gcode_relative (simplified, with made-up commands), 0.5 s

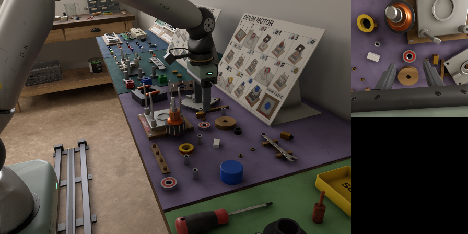R 581 148 87, 0 0 -100, 0 100 0, 53. Camera 300 -566 442, 24 86 -46, 95 -30 -7

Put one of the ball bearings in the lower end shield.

G91 G1 X4.0 Y-0.7 Z-31.8 A0.0 B0.4 C0.0 S53.4
